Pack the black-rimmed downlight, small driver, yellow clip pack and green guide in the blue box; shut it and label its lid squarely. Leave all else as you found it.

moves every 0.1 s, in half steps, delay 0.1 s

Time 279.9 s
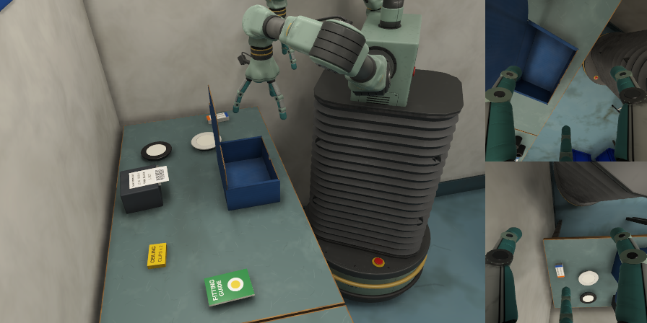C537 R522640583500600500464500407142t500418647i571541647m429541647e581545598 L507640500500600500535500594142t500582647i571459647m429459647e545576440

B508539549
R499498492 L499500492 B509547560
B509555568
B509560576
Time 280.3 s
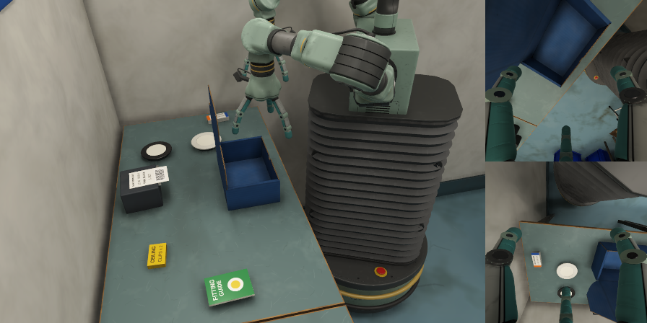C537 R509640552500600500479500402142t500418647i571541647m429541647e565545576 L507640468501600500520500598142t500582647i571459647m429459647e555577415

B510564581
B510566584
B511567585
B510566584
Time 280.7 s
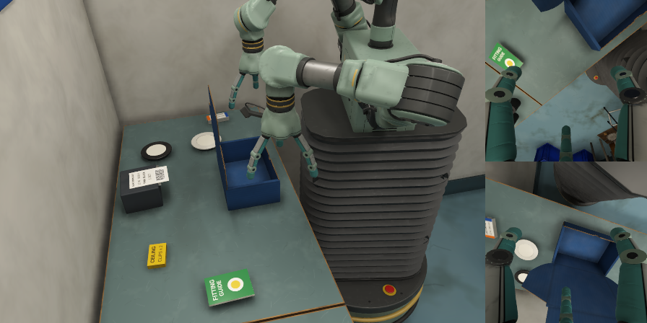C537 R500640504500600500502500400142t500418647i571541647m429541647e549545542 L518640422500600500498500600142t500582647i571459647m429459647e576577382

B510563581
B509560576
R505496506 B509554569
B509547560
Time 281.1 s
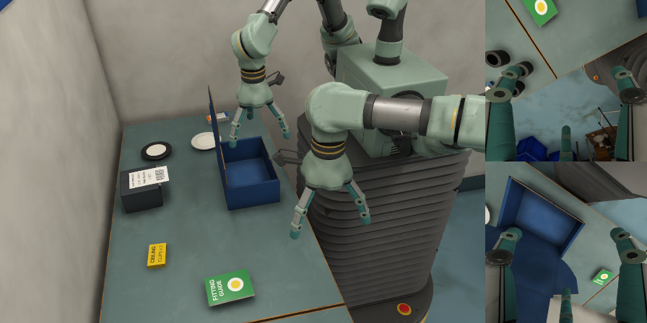C537 R502640460500600500523500403142t500418647i571541647m429541647e542545507 L537640383500600500476500597142t500582647i571459647m429459647e602576357

B508538549
B506529538
B504520526
B502510513
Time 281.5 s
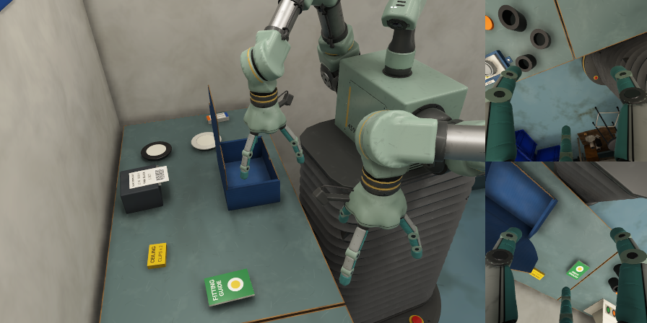C537 R506640437500600500534500406142t500418647i571541647m429541647e541545489 L550640364500600501465500594142t500582647i571459647m429459647e617576346

hold
hold
hold
hold
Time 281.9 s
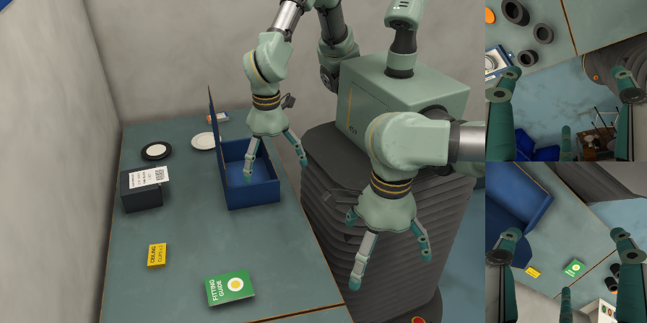C537 R507639437500600500535500406142t500418647i571541647m429541647e541545487 L550639364500600500465500594142t500582647i571459647m429459647e618576346

hold
hold
hold
hold
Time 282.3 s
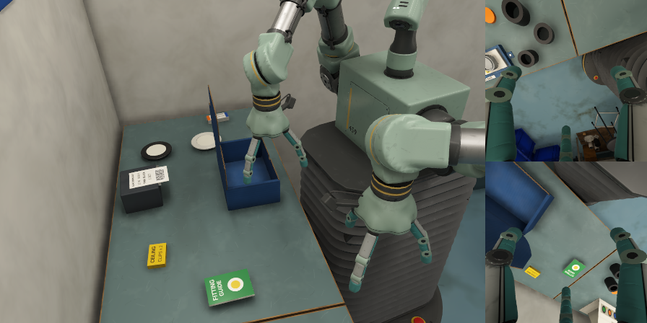C537 R507640435500600500535500406142t500418647i571541647m429541647e541545487 L550640363500600501465500594142t500582647i571459647m429459647e618576345

hold
hold
hold
hold
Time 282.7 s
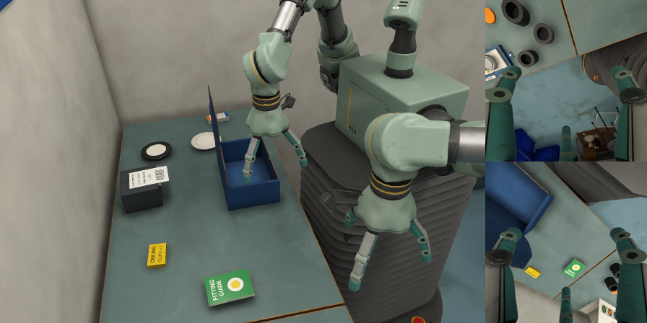C537 R507640436500600500535500406142t500418647i571541647m429541647e541545487 L550640364500600500465500594142t500582647i571459647m429459647e618576345

R502498502498502500500
R502496498494506499500
R503494492487514495500
R504490481479524492500e474498525
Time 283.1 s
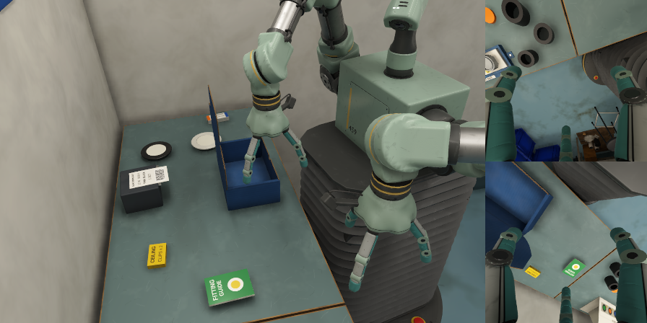C537 R507640435500600498533498406142t500418647i571541647m429541647e541545487 L550640364500600500465500594142t500582647i571459647m429459647e618576345

R503486474471536489500e464498538
R503478466462546484500e453498551
R498468460456556478500e450498561
R493458454449568471500e443502572
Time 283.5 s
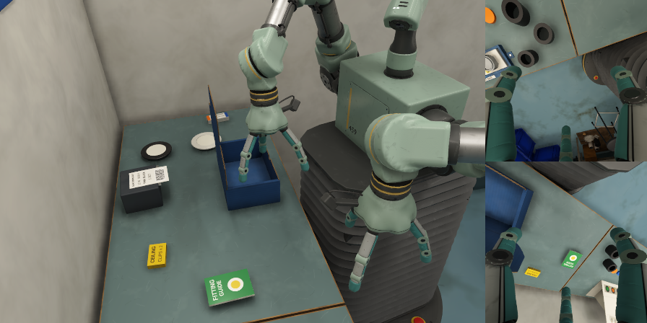C537 R507637430505598481513481403142t500418647i571541647m429541647e536545493 L550640364500600500465500594142t500582647i571459647m429459647e618576345

R487446453444578464500e436506583
R477432456441586454500e431512594
R464418463438592446500e428518604
R449408475435598436500e427526612
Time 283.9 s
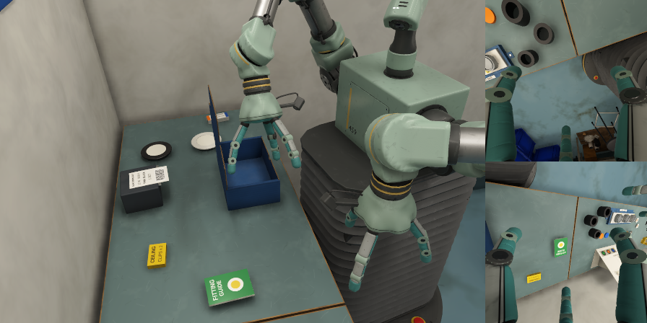C537 R504626420509583444457453423142t500418647i571541647m429541647e524545510 L550640364500600500465500594142t500582647i571459647m429459647e618576345

R433400489434602428500e428536620
R416398509431606419500e430546626
R401398530431606411500e435556629
R389404556430604405500
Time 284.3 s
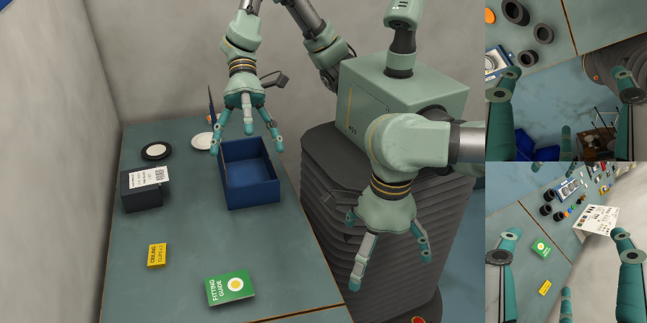C537 R491609418496553416408466482142t500418647i571541647m429541647e513552531 L550640364500600500465500594142t500582647i571459647m429459647e618577345

R380414581430602401500
R376430601427598399500e455580629
R376448621427594399500e465586626
R381468635428590401500e474588619
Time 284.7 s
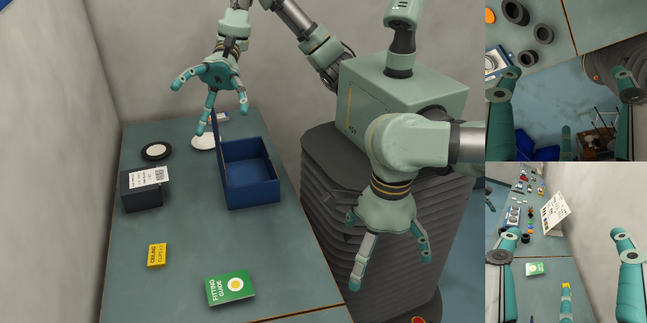C537 R470596433468527409412527539142t500418647i571541647m429541647e506564552 L550640364500600500465500594142t500582647i571459647m429459647e618577345

R390486646428584403500e483590612
R401504653430580407500e492588603
R415520653433574414500e500586595
R431530648438568422500e507582584
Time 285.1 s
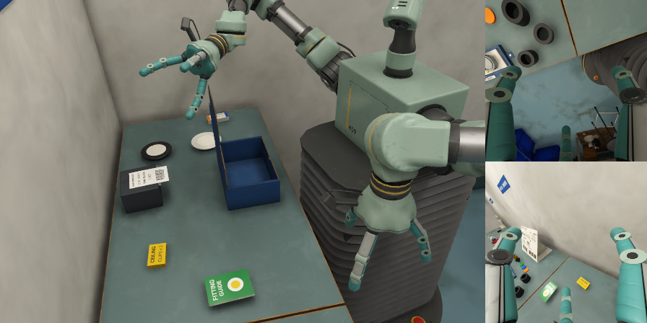C537 R451596457439518423465581547142t500418647i571541647m429541647e505578571 L550640364500600500465500594142t500582647i571459647m429459647e618577345

R448538638443562431500e510576573
R461540625449556439500
R473542607456548448500
R481538590463540458500
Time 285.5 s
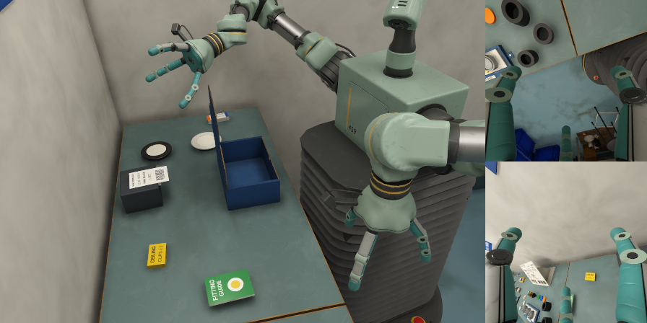C537 R443602479424523440511597522142t500418647i571541647m429541647e507590582 L550640364500600500465500594142t500582647i571459647m429459647e618576345

R489532571472532467500
R493522551479524476500
R497512530
R501506514493506495500
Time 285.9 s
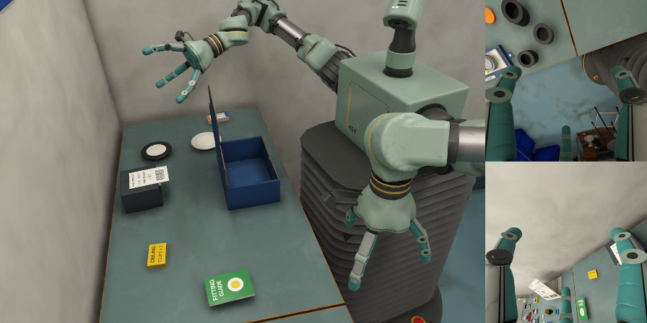C537 R441607489419528448529596507142t500418647i571541647m429541647e508595587 L550640364500600500465500594142t500582647i571459647m429459647e618576345

R503500506498502498500
hold
hold
hold
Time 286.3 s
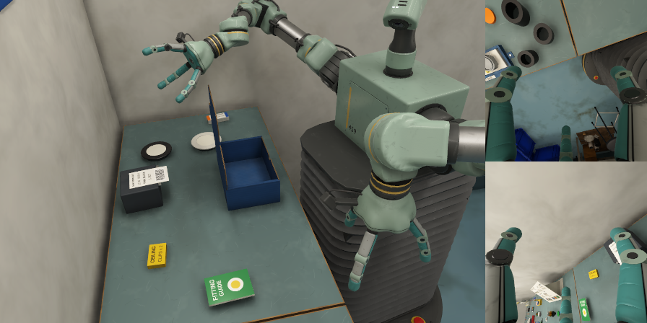C537 R441608490419528449530595504142t500418647i571541647m429541647e509596588 L550640364500600500465500594142t500582647i571459647m429459647e618576345

hold
hold
hold
R504496502
R504494502
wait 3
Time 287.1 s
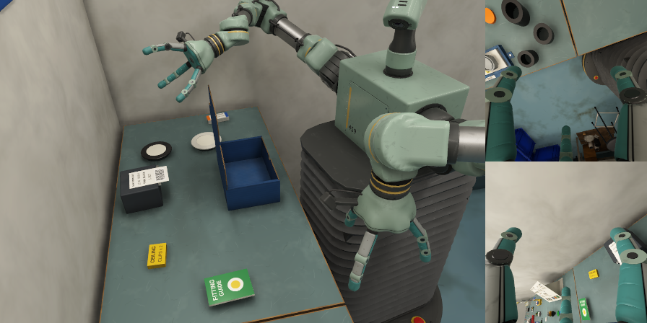C537 R441608490419528449530595505142t500418647i571541647m429541647e509596588 L550640364500600500465500594142t500582647i571459647m429459647e618576345

R495516511503504492500
R486536524506508481500
R472564541510514465500
R462584556513518454500e495494492
R452600565515522446500e487500487
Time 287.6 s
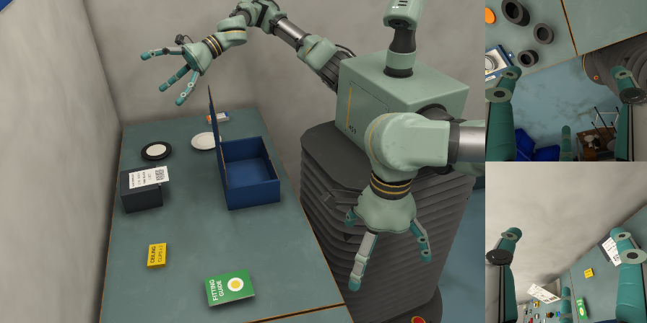C537 R438615494421540454542591506142t500418647i571541647m429541647e509596587 L550640364500600500465500594142t500582647i571459647m429459647e618576345

R451608571516524442500e478504480
R449616572518524438500
R449620572518524438500
R449622572518524440500e454512459
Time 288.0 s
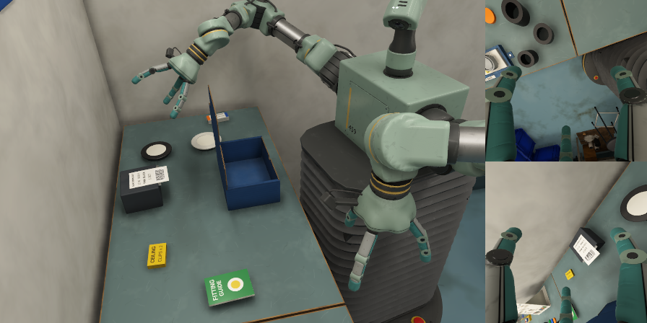C537 R430634506434568469570571506142t500418647i571541647m429541647e505597584 L550640364500600500465500594142t500582647i571459647m429459647e618577345

R449622572518524440500e447516449
R447616572518524440500e439516436
R447610572518524440500
R447598570516524442500
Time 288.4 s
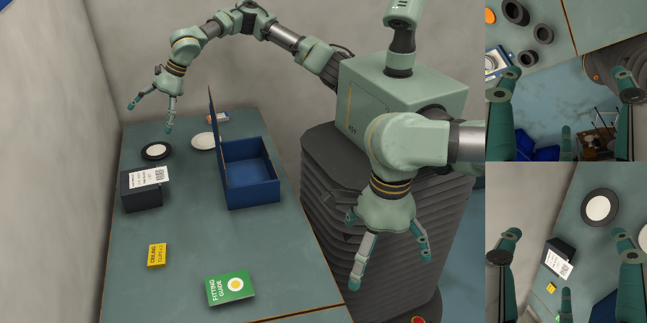C537 R422655518459590484591542501142t500418647i571541647m429541647e496599575 L550640364500600500465500594142t500582647i571459647m429459647e618577345

R451590567516522444500
R454588559515520450500e427554393
R461594552514518456500
R470594541511514469500
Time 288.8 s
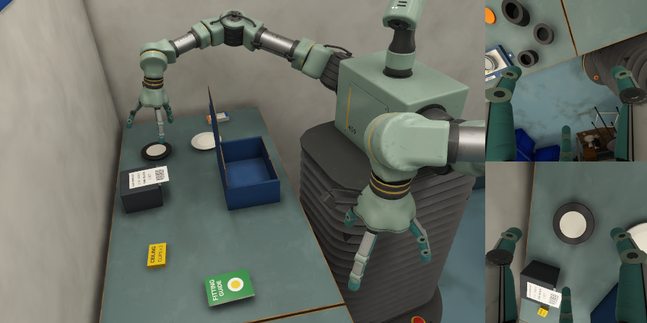C537 R414671529488599496599512492142t500418647i571541647m429541647e484606558 L550640364500600500465500594142t500582647i571459647m429459647e618577345

R483582528506510481500
R491556515503504492500
hold
hold
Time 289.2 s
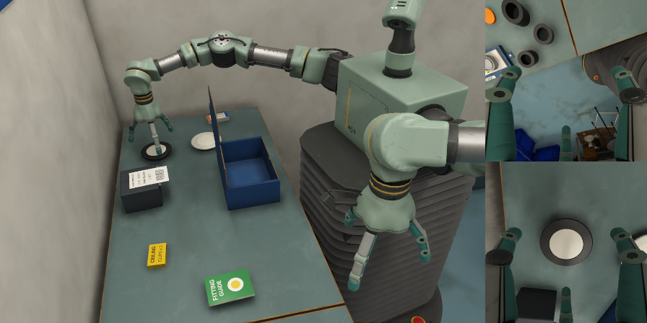C537 R411685534500600500599500487142t500418647i571541647m429541647e479615550 L550640364500600500465500594142t500582647i571459647m429459647e618577345

hold
hold
R502520502t500504500i497498500m503498500
R502540504t500512500i490494500m510494500
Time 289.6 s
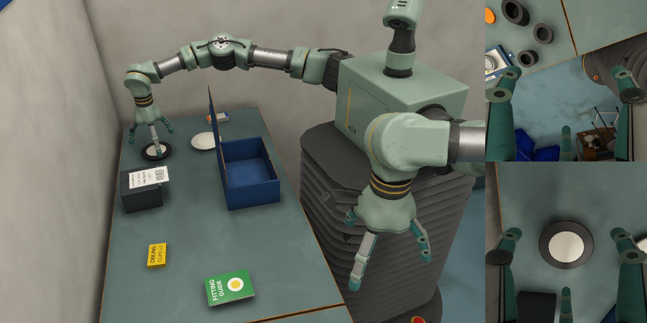C537 R411685534500600500599500487142t500419647i570541647m430540647e479615549 L550640364500600500465500594142t500582647i571459647m429459647e618577345

R502554504i490494500m510494500
R502548504t500510500i491495500m509495500
R502528502t500507500i491495500m509495500
R504512500t500506500i491495500m509495500
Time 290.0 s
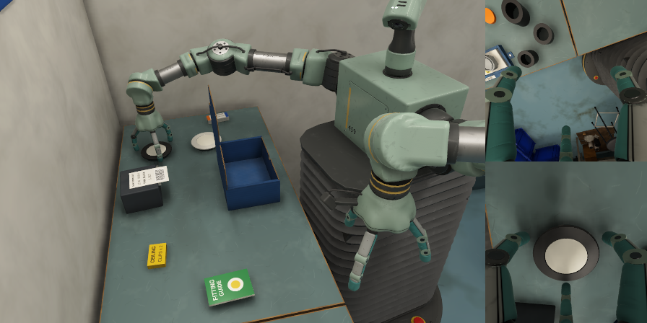C537 R411694534500600500599500487119t500432647i558534647m442534647e478620549 L550640364500600500465500594142t500582647i571459647m429459647e618577345

Rt500505500i491495500m509495500
R504498500t500506500i491495500m499501500
Rt500507500i501501500
Rt500503500i500501500m500501500
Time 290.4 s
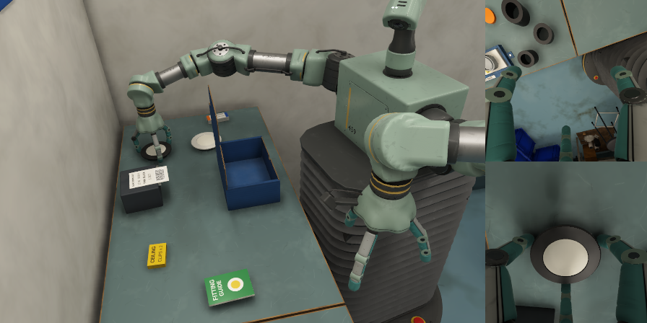C537 R411694534500600500599500487107t500438647i551530647m445532647e478620549 L550640364500600500465500594142t500582647i571459647m429459647e618577345

Rt500501500i494496500m509495500
Rt500504501i484490500m517490500
Rt500509500i479487498m521488499
Rt500511501i481490499m518491500
